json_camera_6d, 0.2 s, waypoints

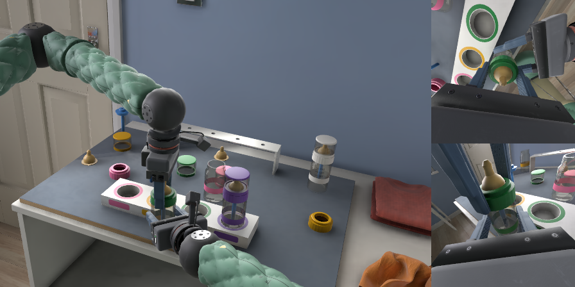R -119 162 990, -45 -22 86, 89 -15 43, 54. L -118 116 969, -6 89 46, -13 45 -89, 57. Base. Camera 675, 6 -89 -45
{"right": {"position": [-0.119, 0.162, 0.990], "rotation": [-0.035, -0.963, -0.266, 0.891, -0.151, 0.428], "gripper": 0.054}, "left": {"position": [-0.118, 0.116, 0.969], "rotation": [0.990, 0.114, -0.084, -0.126, 0.446, -0.886], "gripper": 0.057}, "base": [0.000, 0.000, 0.000]}

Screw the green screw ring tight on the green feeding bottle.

{"right": {"position": [-0.121, 0.162, 0.990], "rotation": [-0.042, -0.961, -0.274, 0.873, -0.168, 0.457], "gripper": 0.044}, "left": {"position": [-0.119, 0.116, 0.968], "rotation": [0.881, 0.263, -0.393, -0.469, 0.373, -0.801], "gripper": 0.047}, "base": [0.000, 0.000, 0.000]}
